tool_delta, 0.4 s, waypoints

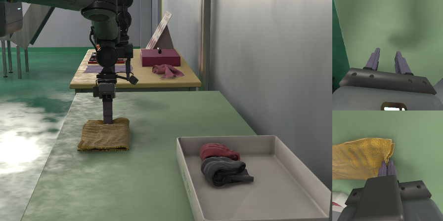R -190 442 1656, 1 98 -19, -6 19 98, 7. L -166 339 1881, 1 100 0, 100 -1 7, 44. Base. Camera 1260, 0 24 97, 100 0 0

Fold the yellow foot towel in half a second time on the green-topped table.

R500490491496501501501 L500500500 B500500500
